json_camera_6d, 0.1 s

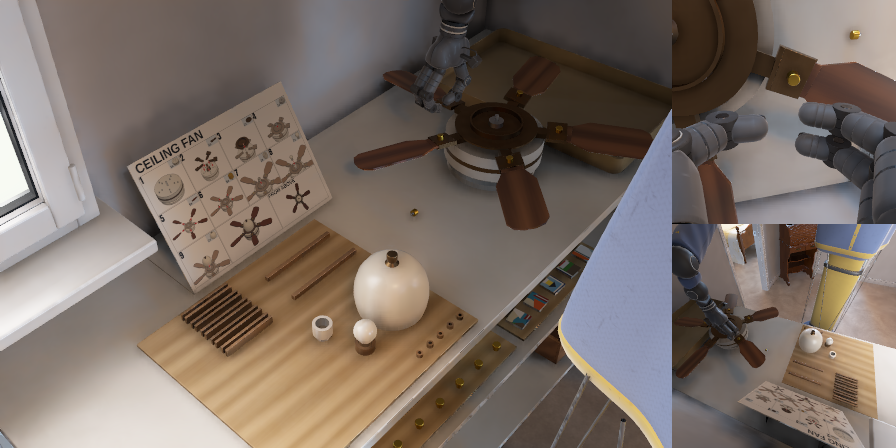R 240 -274 1819, -9 80 59, -78 32 -55, 24, tips 0 -25 158, 15 21 160, -15 21 160. Base. Camera 1996, -3 -75 -66
{"arm": {"position": [0.240, -0.274, 1.819], "rotation": [0.625, 0.507, -0.594, -0.776, 0.316, -0.547], "gripper": 0.024, "thumb": [0.000, -0.025, 0.158], "index": [0.015, 0.021, 0.160], "middle": [-0.015, 0.021, 0.160]}, "base": [0.000, 0.000, 0.000]}

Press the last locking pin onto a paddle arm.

{"arm": {"position": [0.222, -0.230, 1.779], "rotation": [0.563, 0.534, -0.631, -0.824, 0.309, -0.474], "gripper": 0.024, "thumb": [0.000, -0.024, 0.159], "index": [0.015, 0.020, 0.160], "middle": [-0.015, 0.020, 0.160]}, "base": [0.000, 0.000, 0.000]}
